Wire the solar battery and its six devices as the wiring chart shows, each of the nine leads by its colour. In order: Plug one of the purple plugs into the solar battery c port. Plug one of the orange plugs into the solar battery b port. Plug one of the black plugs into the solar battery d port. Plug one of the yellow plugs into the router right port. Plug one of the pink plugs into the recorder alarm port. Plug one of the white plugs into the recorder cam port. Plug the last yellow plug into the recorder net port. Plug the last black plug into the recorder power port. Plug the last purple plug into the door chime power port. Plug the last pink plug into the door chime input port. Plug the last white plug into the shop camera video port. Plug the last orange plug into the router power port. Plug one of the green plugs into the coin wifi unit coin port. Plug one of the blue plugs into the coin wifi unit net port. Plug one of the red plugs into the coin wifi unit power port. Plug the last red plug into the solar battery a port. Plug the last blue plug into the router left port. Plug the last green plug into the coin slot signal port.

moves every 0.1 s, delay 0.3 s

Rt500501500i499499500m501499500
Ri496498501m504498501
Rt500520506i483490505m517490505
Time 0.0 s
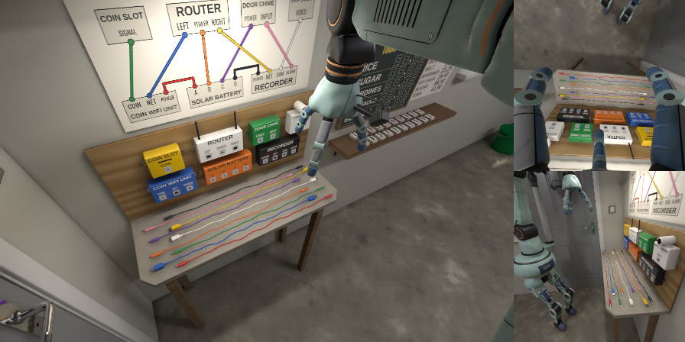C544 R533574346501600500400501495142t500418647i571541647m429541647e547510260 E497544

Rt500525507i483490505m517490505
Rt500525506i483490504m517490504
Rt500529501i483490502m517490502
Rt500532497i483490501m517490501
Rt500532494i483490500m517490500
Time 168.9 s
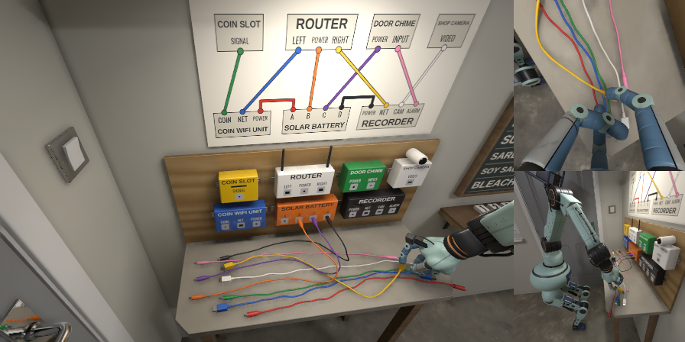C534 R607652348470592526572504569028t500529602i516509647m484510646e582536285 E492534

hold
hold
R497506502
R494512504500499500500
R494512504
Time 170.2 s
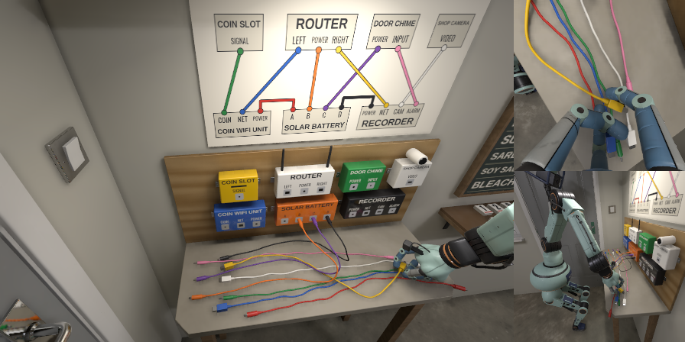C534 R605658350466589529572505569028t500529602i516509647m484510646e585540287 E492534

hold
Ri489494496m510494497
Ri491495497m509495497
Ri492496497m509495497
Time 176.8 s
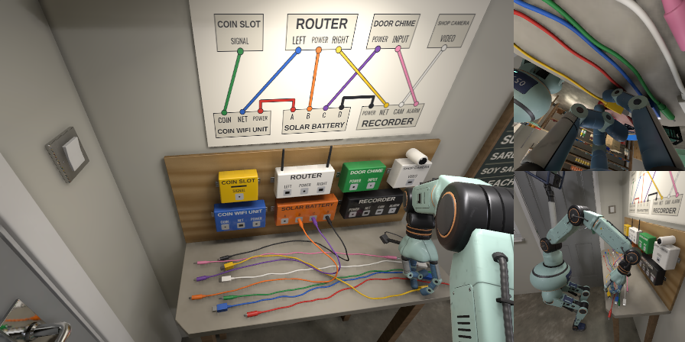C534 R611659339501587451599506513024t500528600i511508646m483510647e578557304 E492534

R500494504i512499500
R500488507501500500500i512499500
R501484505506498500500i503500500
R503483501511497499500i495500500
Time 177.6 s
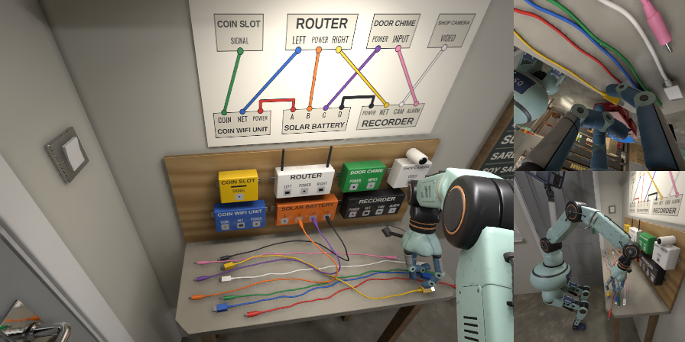C534 R611653341503591458599505516030t500529603i520507647m483510647e577551300 E492534

R505487496517496500500
R504488496515496500500
R503491497511497500500
R503494498507498500500
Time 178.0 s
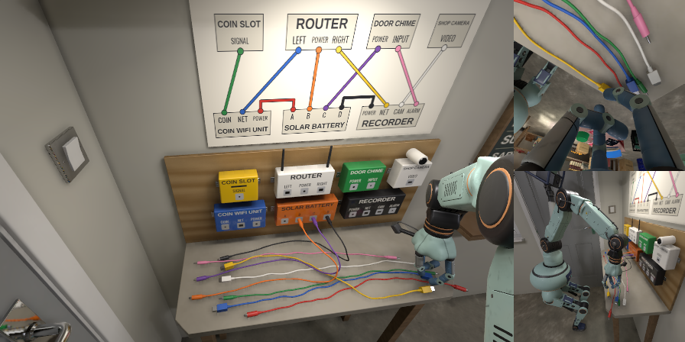C534 R613647340505598483597499524026t500529602i514508647m483510647e574537289 E492534

R501497499504499500500
R500499500
hold
hold
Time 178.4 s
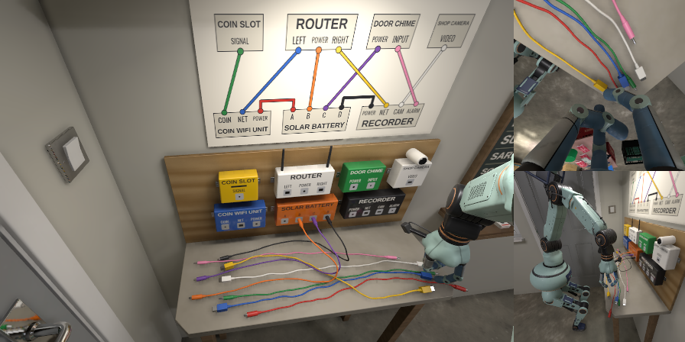C534 R615643339505600500596495528026t500529602i514508647m483510647e572530281 E492534

Ri503502500
hold
hold
hold
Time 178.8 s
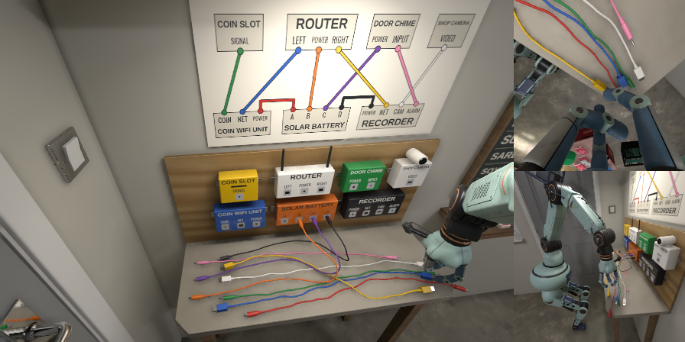C534 R615643339505600502596494528026t500529603i514508647m483510647e572529281 E492534

hold
hold
hold
hold
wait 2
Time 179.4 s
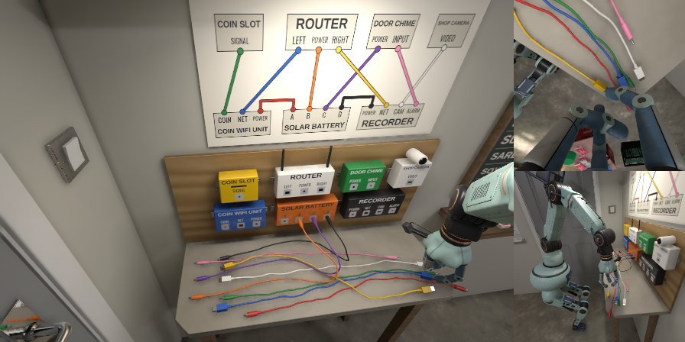C534 R615643339505600501596494528029t500529602i517510647m483510647e572529281 E492534

R498505499502501501500
R496510497505502502500
R495513495507504502500
R494516493508506502500
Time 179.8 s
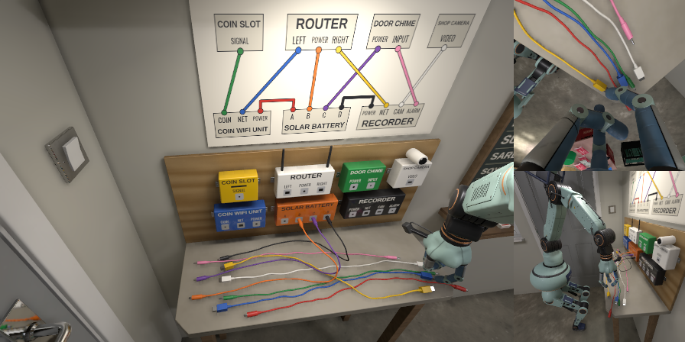C534 R615643339505600502596494528029t500529602i517510647m483510647e572529281 E492534

R494519492509506502500
R494520494509505501500
R496518497506504501500
R499516499
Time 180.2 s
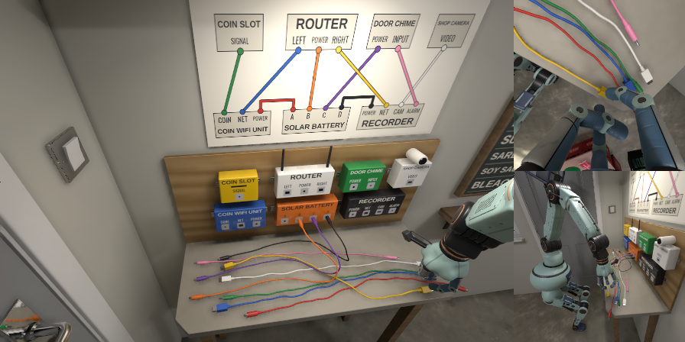C534 R612650337502599512598495521029t500529603i517510647m483510647e572528280 E492534

R500513501501501500500
R500509502
R500505501
hold
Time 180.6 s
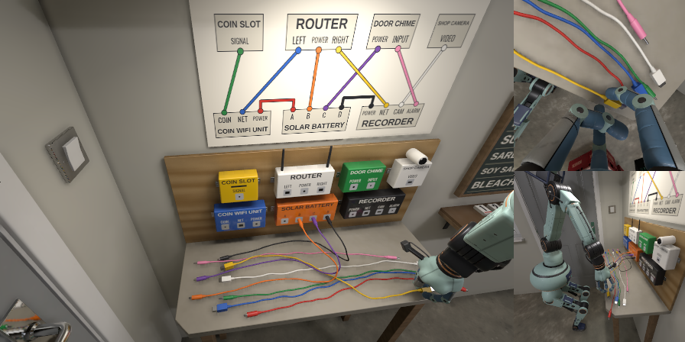C534 R611658336502598519599495516029t500529602i517510647m483510647e574530281 E492534

hold
hold
R499499500
R498499500
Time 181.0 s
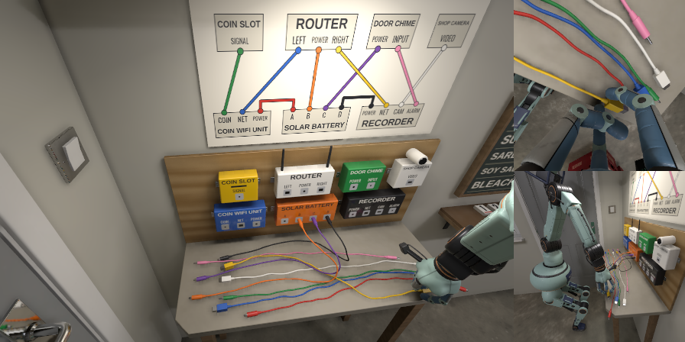C534 R611659337502598520599495515029t500529602i517510647m483510647e574531282 E492534

hold
hold
hold
Ri497498500m503498500
Ri489494497m511494497
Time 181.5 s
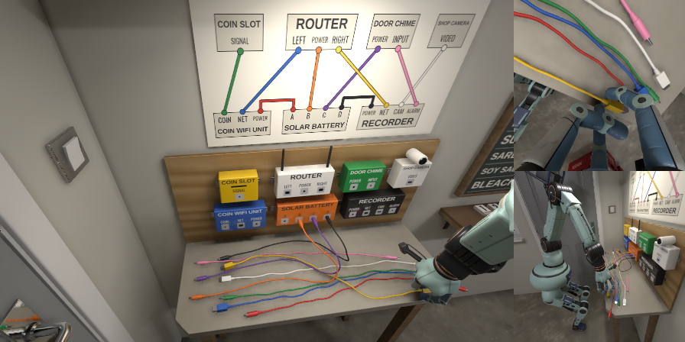C534 R610659337502598520599495515029t500529602i517510647m483510647e574531282 E492534

Ri489493496m511494497
Ri488493495m511494496
Rm508495497
Ri490495495m511494495
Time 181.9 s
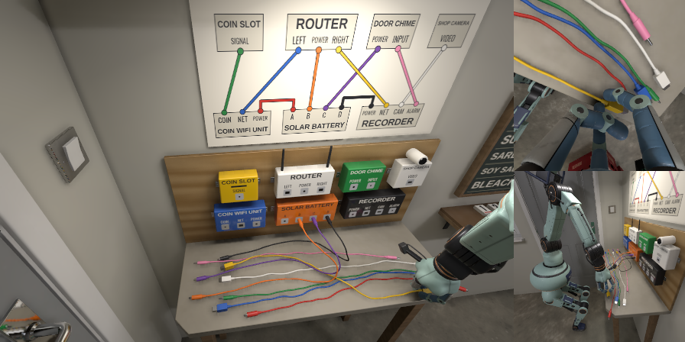C534 R610659337502598520599495515020t500529602i511506646m489506645e574531282 E492534

Ri487495493m513495493
Rt500499498i485497492m515496491
Rt500499497i482499490m518498489
Ri481502489m519501489
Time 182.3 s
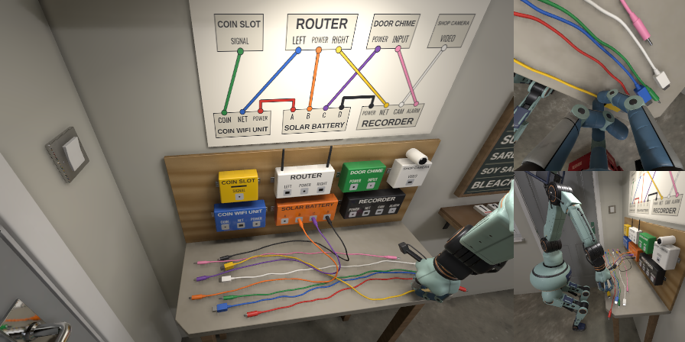C534 R610659337502598520599495515012t500529603i507501644m494501644e574531282 E492534

Ri480502489m520502489
hold
hold
hold
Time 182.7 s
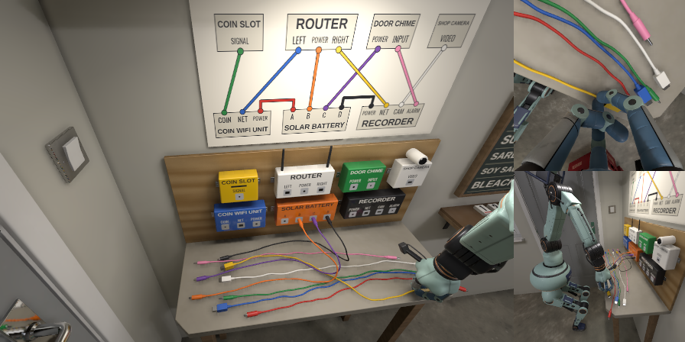C534 R610659337502598520599495515011t500528600i506501644m494502644e574531282 E492534

Rt500501502i489494492m510494492
Rt500501503i488494491m511494492
Rt500500502i488495492
Rt500499499i489498494m510498494
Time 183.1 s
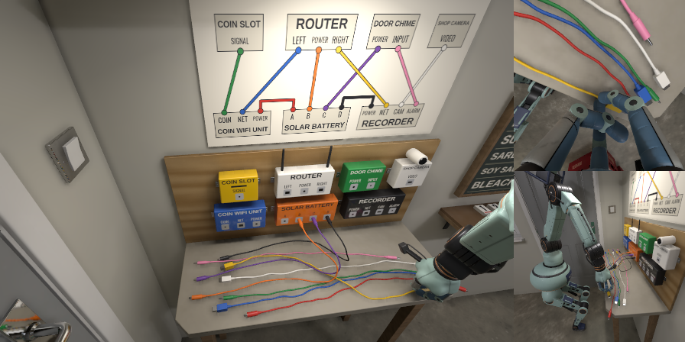C534 R610659337502598520599495515011t500528600i506503645m494503645e574531282 E492534

Rt500499498
Ri489498494m510498494
hold
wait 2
Rt500501501i508504500m492505500
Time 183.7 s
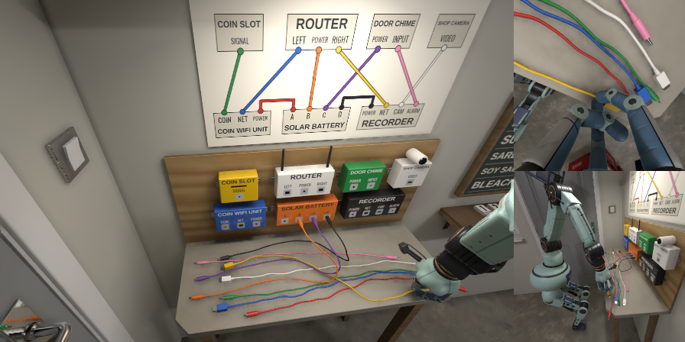C534 R610659337502598520599495515011t500527600i506499643m494499643e574531282 E492534

Rt500501502i507504500m493504500
Ri507504500m493504500
Ri510507503m490507503
Rt500499498i506507503m494506503
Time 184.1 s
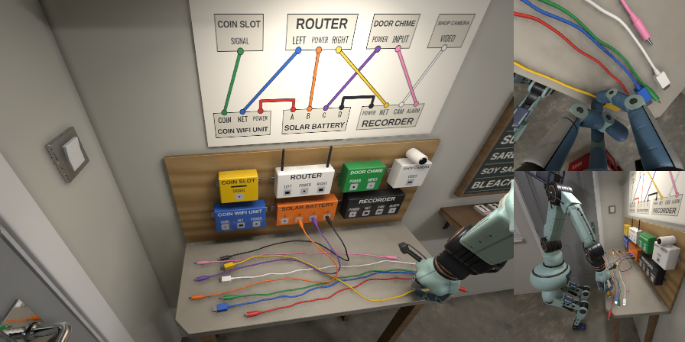C534 R610659337502598520599495515014t500528601i508500642m492501642e574531282 E492534

Ri503505503m497505503
hold
Ri499501501m501501501
hold
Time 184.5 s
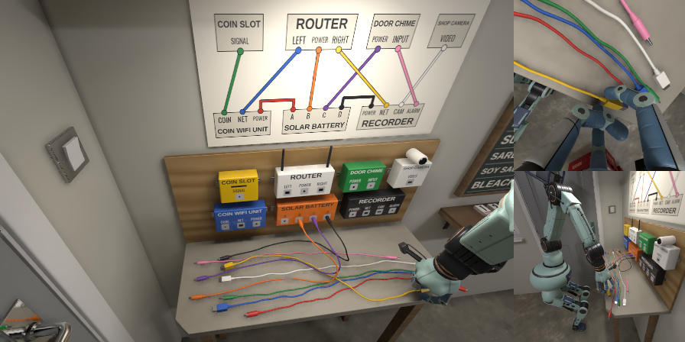C534 R610659337502598520599495515028t500528601i518508645m482508645e574531282 E492534

hold
Rt500501501
R500500500500499500500t500501502
R500500499501494499500t500501502
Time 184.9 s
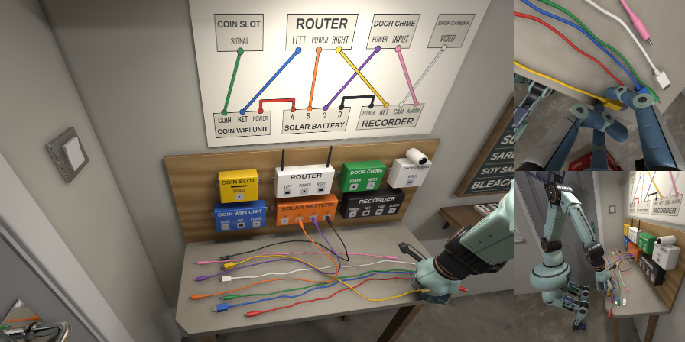C534 R610659337502598520599495515028t500527600i517509646m483509647e574531282 E492534

R499500499501489498500
R499500499501486498500
R499501498502486498500
R499501498501491499500
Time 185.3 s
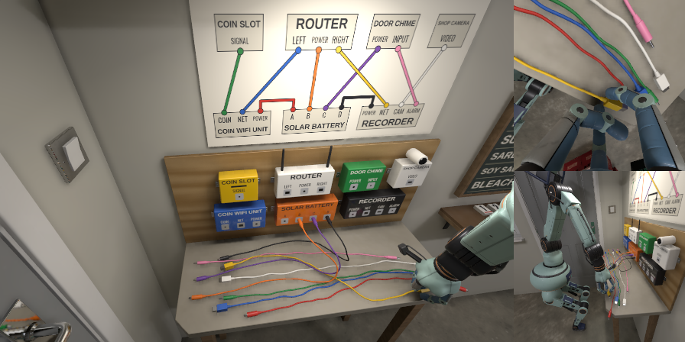C534 R610659336502598521598494521029t500529602i517509647m483509647e574531282 E492534

hold
hold
hold
R500500501
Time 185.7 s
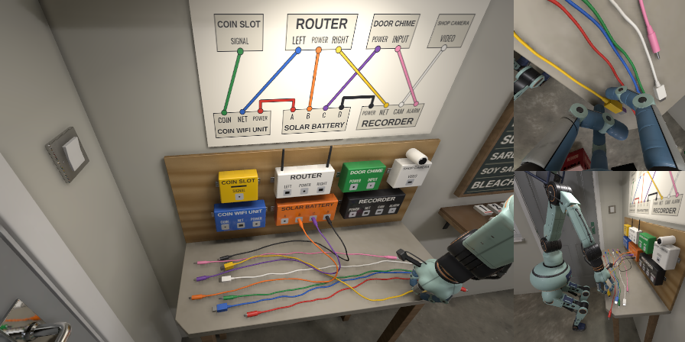C534 R610659336500598522593491537029t500529602i517509647m483509647e574530281 E492534

R500500502
hold
hold
hold
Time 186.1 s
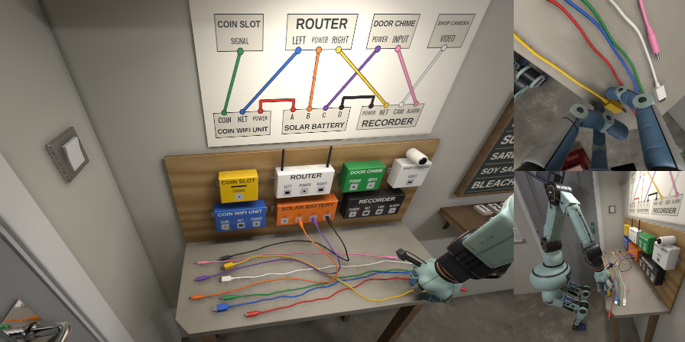C534 R610659336500598522593492537029t500529602i517509647m483509647e574530281 E492534

Ri493496500m507496500
Ri489494497m511494497
Ri489494496m511494496
Ri489494495m511494495
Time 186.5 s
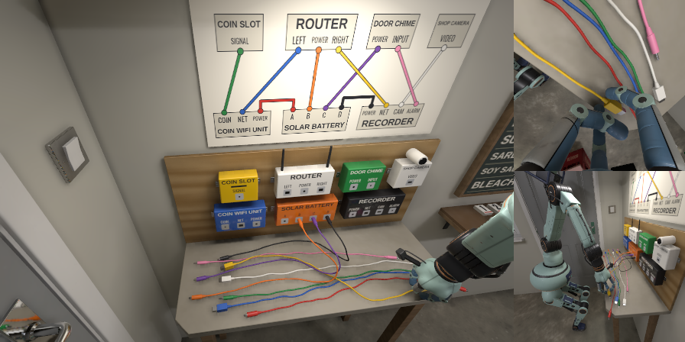C534 R610659336500598522593492537028t500529602i517509647m483509647e574530281 E492534

Rm508496496
Ri488495494m512495494
Rt500499498i487496493m513496493
Ri485498492m515498492
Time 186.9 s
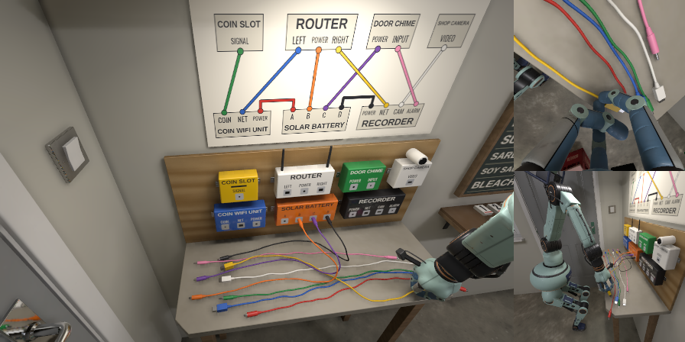C534 R610659336500598522593492537013t500529602i507502644m493502644e574530281 E492534

Ri482500490m517500490
Ri481502489m519501489
Ri480502489m520502489
hold
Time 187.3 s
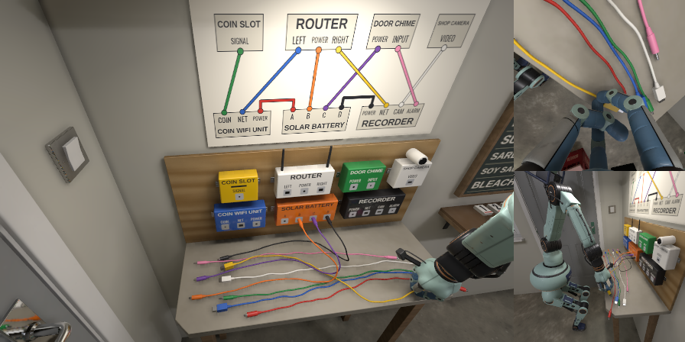C534 R610659336500598522593492537011t500528600i506500644m493501644e574530281 E492534

hold
R500491500
R500481500500499500500
R497472501499496500500
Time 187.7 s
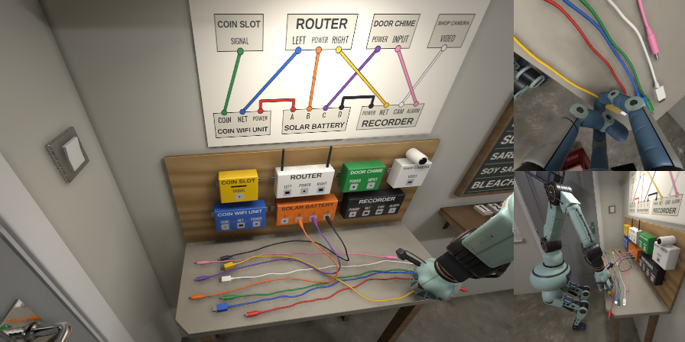C534 R610659336500598522593492537012t500528600i506504645m494504645e574530281 E492534

R493467503498493500500
R487466506496489500500
R482467507495485500500
R477472508494483499500
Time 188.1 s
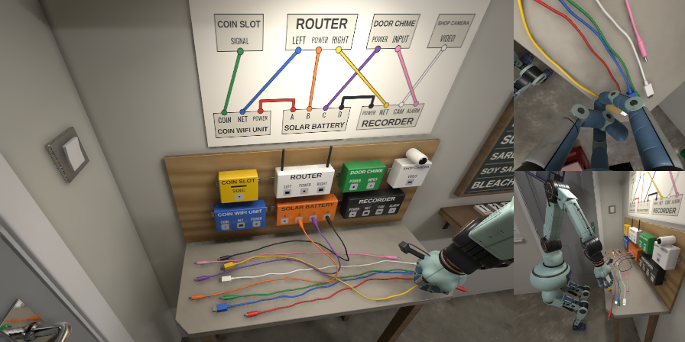C534 R609650337499598521591492540012t500528600i506504645m494504645e572527278 E492534

R474475509494483499500
R471477511495483499500
R470480512495483498500
R468480511495483498500t500501502i491493494m510493494
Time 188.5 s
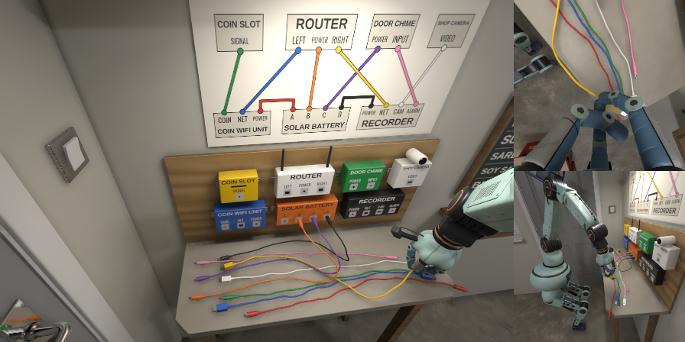C534 R600637339497599513579494560012t500528600i506504645m494504645e565523273 E492534

R468480511495484498500i487491490m513491491
R469481511495484497500i487491490m513491490
R468480511495483497500t500499498i484495490m515495490
R469480511495483497500i482500489m518499489
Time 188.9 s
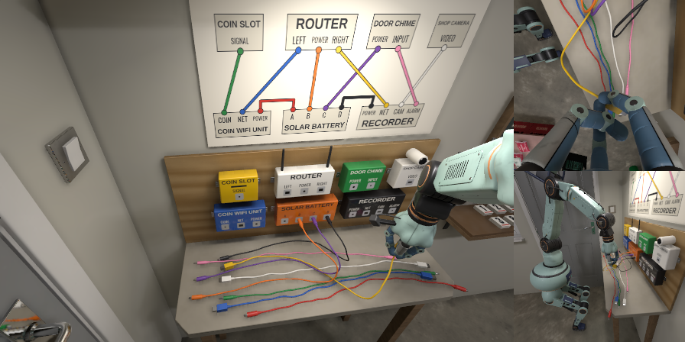C534 R587627344498600505562497579011t500528602i506502644m494502644e560521271 E492534

R469481511496483497500i481502489m519502489
R469482510496484497500
R468480510496483496500
R469481511497483496500
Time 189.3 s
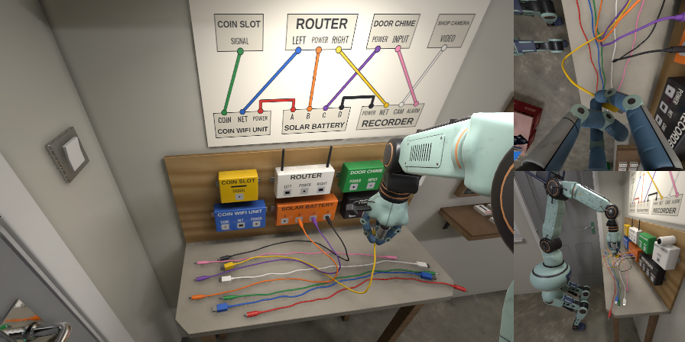C534 R573619348504600498540500592011t500528600i506498643m494498643e555521272 E492534

R469481511497483496500
R469481510497484496500
R469482512498484496500
R473486520499486496500
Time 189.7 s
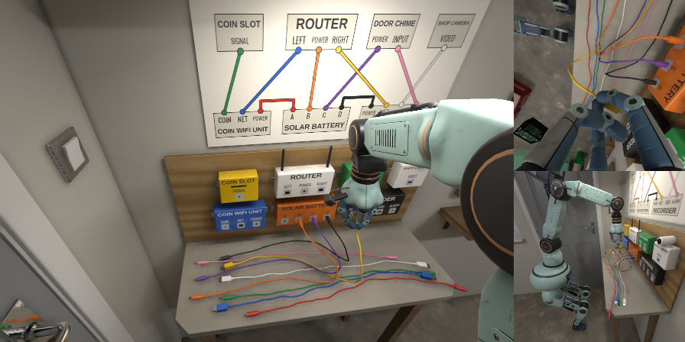C534 R560610353511599495515503599010t500527600i506500643m494500643e550521273 E492534

R479491528499490497500
R487496527499494498500
R493499521
R498500512
